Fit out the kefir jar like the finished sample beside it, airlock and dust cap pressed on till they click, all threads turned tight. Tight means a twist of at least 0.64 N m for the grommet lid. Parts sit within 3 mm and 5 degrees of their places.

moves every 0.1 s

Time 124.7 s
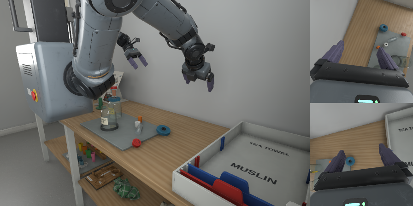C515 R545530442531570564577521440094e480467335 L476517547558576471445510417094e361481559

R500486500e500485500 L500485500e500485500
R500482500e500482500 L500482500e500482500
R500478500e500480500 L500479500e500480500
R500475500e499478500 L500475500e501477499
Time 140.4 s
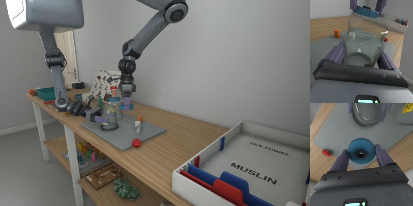C515 R456565482493600506477492597074e516453446 L437583486596517480480500402086e346506528

R455482509497488495500
R456487509497489496500
R461493508497490497500
R468500507498492497500
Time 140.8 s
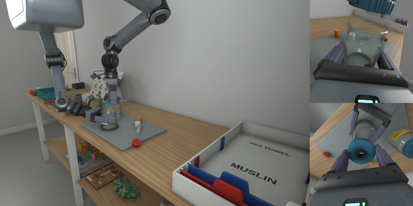C515 R438561486498600501461498592074e500452462 L437583486596517480480500402086e346506528

R476504505498494498500
R486506503
R494506502500499500500
hold
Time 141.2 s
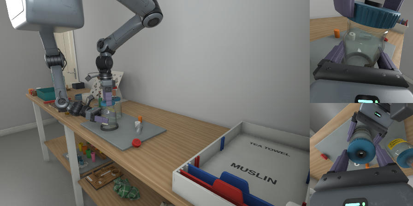C515 R432563487500600500458500591074e492454467 L437583486596517480480500402086e346506528

hold
hold
R500502500
R500504500
R500506500
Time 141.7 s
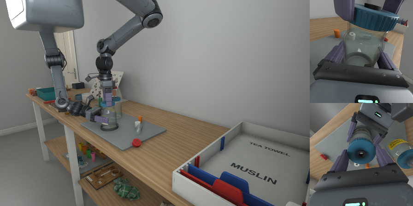C515 R432564487500600500458500591074e492455467 L437583486596517480480500402086e346506528

R500508500
R500508500
R500506501
R501504501
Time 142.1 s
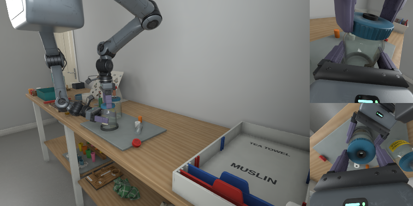C515 R432567487500600499458500591074e491457467 L437583486596518480480500402086e346506528

hold
hold
R501503501500511500500
R501503501500524500500
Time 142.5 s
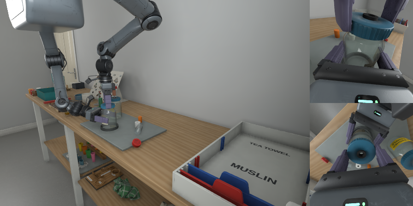C515 R432567487500600499468501595074e491457467 L437583486596517480480500402086e346506528

R501504500500537500500
R501504500500547500500
R501504500500552500500
R501504500500554500500 L500500500500499500500
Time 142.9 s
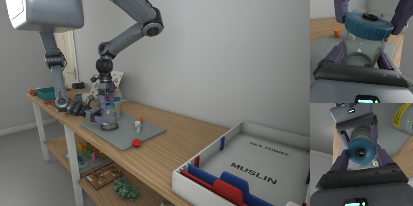C515 R432567487500600500536500593074e493464463 L437583486596517480480500402086e346506528

R501503500500554500500
R501503500500553500500
R501503500500553500500e502513492
R501503499500554500500e501505497
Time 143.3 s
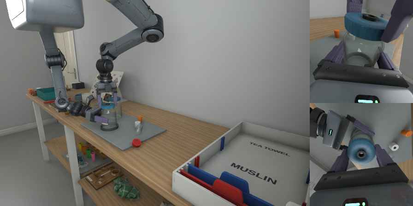C515 R432567487500600500592500539074e494471459 L437583486596517480480500402086e346506528

R501503499500554500500e500500500
R500503499500553500500e500501499
R500503499500553500500e499502499
R500503499500554500500e499503499
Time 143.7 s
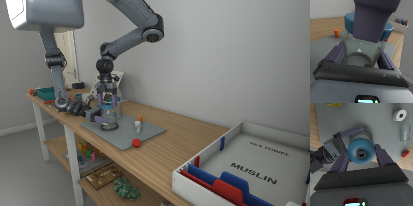C515 R432567487500600500592500461074e495471459 L437583486596517480480500402086e346506528

R500503499500554500500e499500501
R500503499500553500500e499503499
R499503499500553500500e498501501
R499503500500554500500e498501501
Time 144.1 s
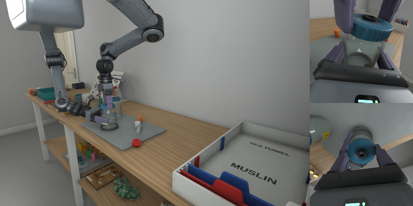C515 R433567487500600500536500407074e495471459 L437583486596517480480500402086e346506528

R499503500500554500500e498501501
R499503500500553500500e499503499
R499503500500553500500e499502500
R499503500500554500500e498499502
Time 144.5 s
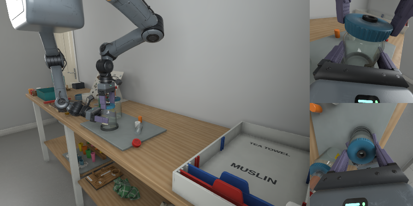C515 R433567487500600500458500409074e494471459 L437583486597517481480500402086e346506528

R499503500500554500500e499501500
R499503501500554500500e499502500
R499503501500554500500e499503499
R499503501500551500500e499499501
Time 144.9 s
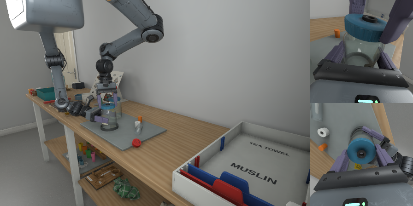C515 R432567487500600500406500466074e494471459 L437583486597517481480500402086e346506528

R500503501500542500500e499500501
R500503501500531500500
R500503501500517500500
R500503501500506500500
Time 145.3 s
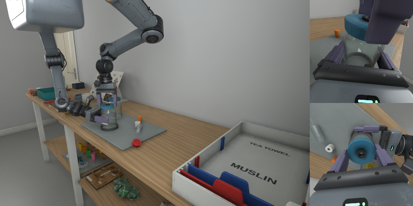C515 R432567487500600500400500503074e494472459 L437583486597517481480500402086e346506528

hold
hold
R500503501500501500513
hold
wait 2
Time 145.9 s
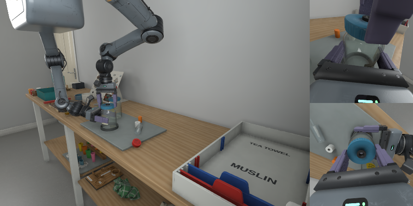C515 R432568487500600500400500504081e494472459 L437583486597517481480500402086e346506528

hold
hold
R500499500500494500500
R500498500500484500500
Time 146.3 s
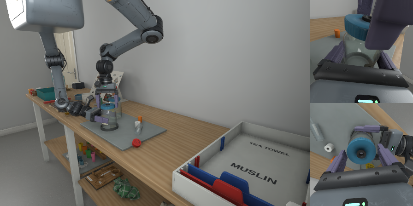C515 R432568487500600499400500497087e494472459 L437583486597517481481500402086e346506528

R500498500500471500500e500488506
R500499500500459500500 L500500500
R501499500500452500500
R500500499500449500500e497482511
